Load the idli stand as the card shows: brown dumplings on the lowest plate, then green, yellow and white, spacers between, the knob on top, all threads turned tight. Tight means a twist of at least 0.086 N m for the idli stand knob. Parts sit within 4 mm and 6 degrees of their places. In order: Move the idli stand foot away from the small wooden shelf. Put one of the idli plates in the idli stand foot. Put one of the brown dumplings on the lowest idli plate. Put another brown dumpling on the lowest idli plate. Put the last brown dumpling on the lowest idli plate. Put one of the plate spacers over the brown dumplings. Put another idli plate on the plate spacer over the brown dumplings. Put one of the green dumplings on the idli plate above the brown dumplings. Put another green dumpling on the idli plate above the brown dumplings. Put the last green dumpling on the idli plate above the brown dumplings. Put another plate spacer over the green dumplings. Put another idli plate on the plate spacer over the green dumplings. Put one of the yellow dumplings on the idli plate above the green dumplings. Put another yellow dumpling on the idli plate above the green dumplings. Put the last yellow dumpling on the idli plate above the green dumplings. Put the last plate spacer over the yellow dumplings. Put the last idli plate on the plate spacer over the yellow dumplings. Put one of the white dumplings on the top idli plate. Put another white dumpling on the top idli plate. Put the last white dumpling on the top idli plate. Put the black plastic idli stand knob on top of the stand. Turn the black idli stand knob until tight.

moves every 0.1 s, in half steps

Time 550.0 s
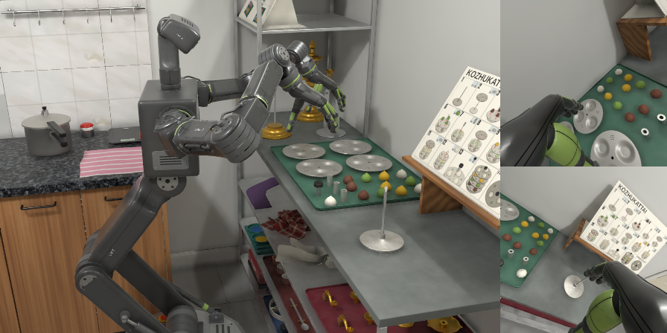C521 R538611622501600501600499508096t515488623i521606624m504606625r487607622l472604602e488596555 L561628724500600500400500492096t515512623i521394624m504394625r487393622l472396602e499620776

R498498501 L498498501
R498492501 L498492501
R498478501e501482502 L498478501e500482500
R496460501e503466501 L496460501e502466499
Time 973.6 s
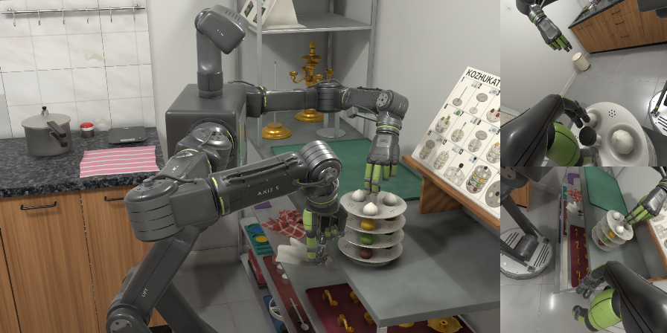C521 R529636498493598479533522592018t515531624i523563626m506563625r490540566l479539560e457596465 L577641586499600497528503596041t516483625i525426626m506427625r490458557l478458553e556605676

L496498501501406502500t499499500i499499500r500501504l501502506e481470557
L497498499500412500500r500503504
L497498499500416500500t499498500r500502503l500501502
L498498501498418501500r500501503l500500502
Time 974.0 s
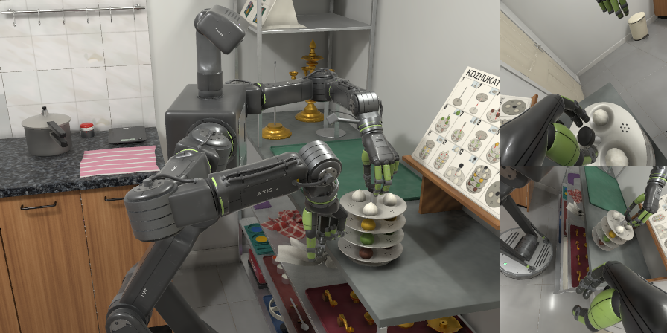C521 R529636498493597479533522592018t515531624i523563626m506563625r490540566l479539560e457596465 L576641586501600497464503593040t515481625i524426626m506426625r490461563l478461558e553598684

L499498503500416500500
L499498503500412500500
L500496500500408500500r500499501
L500498500500402500500r500499501
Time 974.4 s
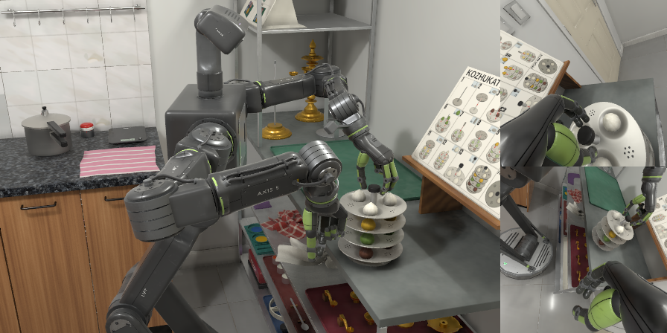C521 R529636498493597479533522592018t515531624i523563626m506563625r490540566l479539560e457596465 L577641586502600498415503553040t515481625i524426626m506426625r490460565l478460559e555593680

L500498500502396499500r500499501
L499498503502392499500r500500501l501501501
L500498504503392501500r500500501e512474392
L498498505503392501500e498442389
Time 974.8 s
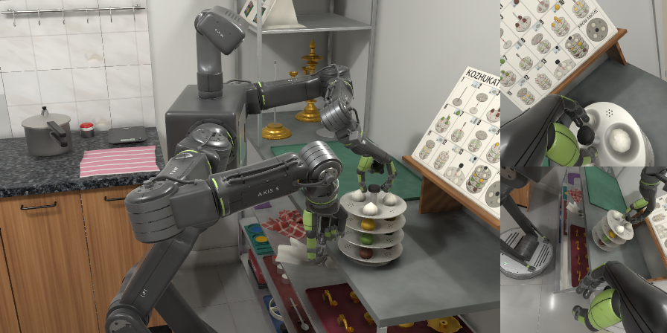C521 R529637498493597479533522592018t515531624i523563626m506563625r490540566l479539560e458597465 L577641586502600499403502477040t515481625i524426626m506426625r490460566l479461560e559590660

L498496505504392500500e486430392
L498494505503392501500e488464402
L498496505503396501500t500495500i500506500m500504500
L498498505503414501500t500494500e494512440
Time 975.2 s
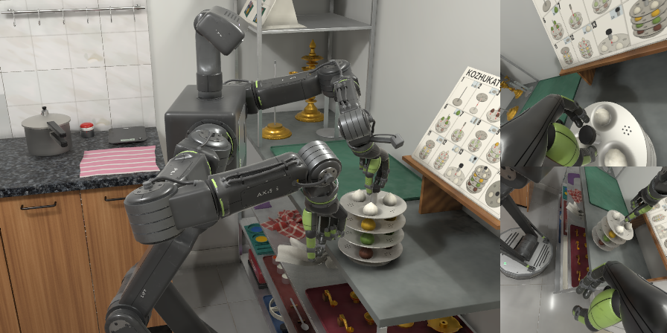C521 R529636498493597479533522592018t515531624i523563626m506563625r490540566l479539560e458597465 L577641586502600502446503416035t515479625i524429626m506428625r490460566l479461560e557582641

L499498503500436500500i500506500m500504501e491498454
L497496503500462500500t500495500i500506500m500504501e491490471
L497496503500482500500t500500499i500506500m500505500
Lt500501500i500507500m500506500
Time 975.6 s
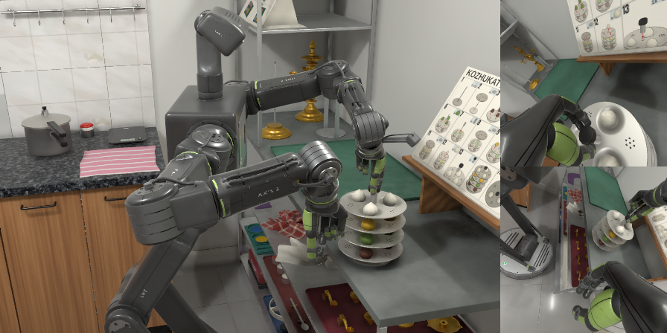C521 R529637498493597479533522592018t515531624i523563626m506563625r490540566l479539560e458597465 L577641586501600502468503405027t515476625i524434626m506433626r490460566l479461560e555581635

L499498503500498500500i500501499m500506499
Lt500496500i500503499m500501499
Lt501489498i499504498m500502498r500500498l500499498
L496498500500504500500t501488497i499506498m500503498r500500497l501500497
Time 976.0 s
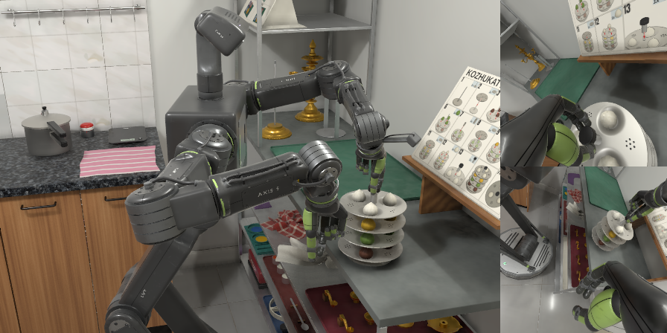C521 R529636498493597479533522592018t515531624i523563626m506563625r490540566l479539560e458597465 L577641586501600503469503405025t515475625i524436626m506434625r490460565l479461559e555581635

L496498501500520500500
L499498503500544500500t501491498i499507498m500505498r500500497l501500497
L499498503498572501500r500500497e497464536
L499498503498594501500i499507499l500500497e490446553
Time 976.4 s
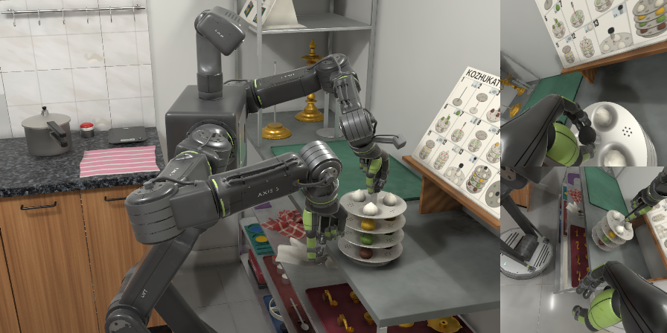C521 R529636498493597479533522592018t515531624i523563626m506563625r490540566l479539560e458597465 L577641586501600502442503419025t515475624i524436625m507434625r490460562l479461556e555578639

L499498503497606499500t501490498r500500497l500500498
L499498503499608498500t501488498i499507499m499505499l500500498
L498500501500608500500t502486497i499508498m499506499r500499497l500499498
L500500500498606501500l500499498
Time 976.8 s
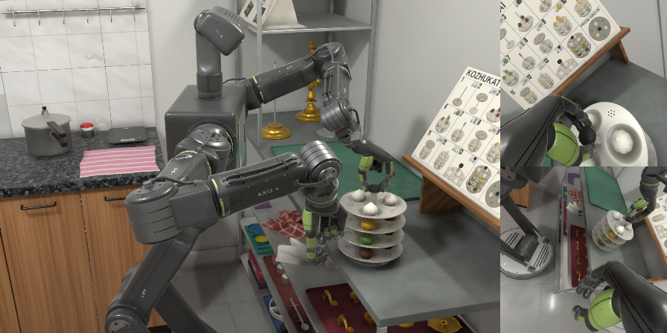C521 R529636498493597479533522592018t515531624i523563626m506563625r490540566l479539560e458597465 L577641586503600500400503495024t515475624i524437626m506435625r491460558l479460553e554573657

L498500501498608501500
L498500501498606501500r499499499l500499499e487526593
L497500499498598501500l500499499
L497500499497586499500
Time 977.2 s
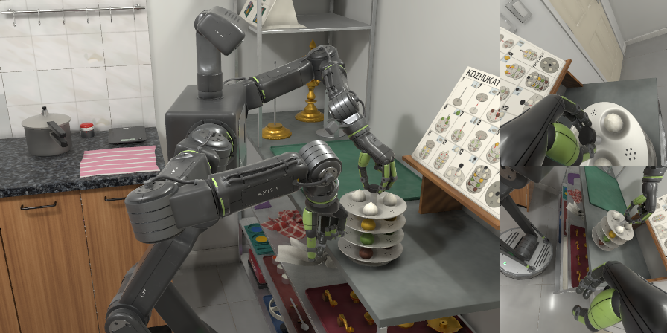C521 R529636498493597479533522592018t515531624i523563626m506563625r490540566l479539560e458597465 L577641586502600499418502558024t515475625i524437626m506436625r490459557l478459552e552578677

L497500499497580499500r500499499l500499499
L498500501498576501500
L498500501498574501500
L499500498498574501500r500498499e510556505
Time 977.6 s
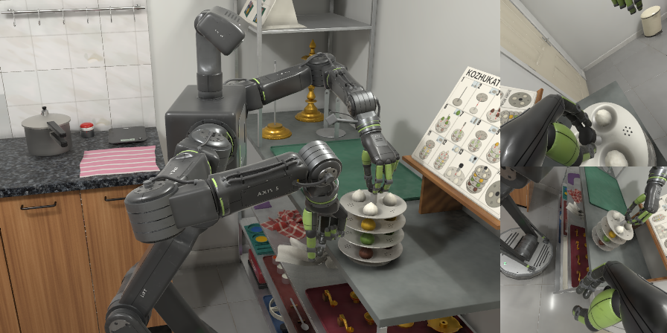C521 R529636498493597479533522592018t515531624i523563626m506563625r490540566l479539560e458597465 L577641586501600497469503595024t515476625i524437626m506436625r490458556l478458551e551585684

L497498499498578501500e519586488
L497500499500582500500e523608472
L496500501500590500500
L496500501500600500500t499485496m501503498
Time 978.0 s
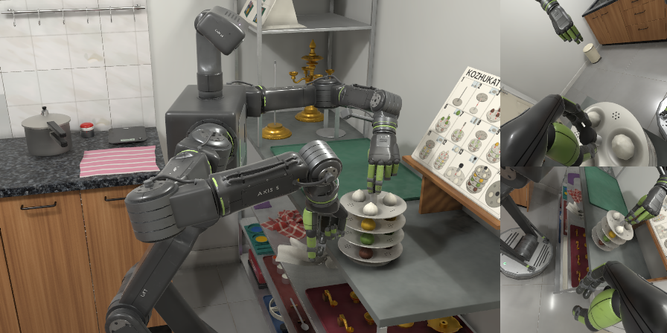C521 R529636498493597479533522592018t515531624i523563626m506563625r490540566l479539560e458597465 L577641586499600497530503595024t517476625i524437626m506437625r490457556l478458551e555603679

L496498500498594501500
L496498500498574501500
L496498501500548500500
hold
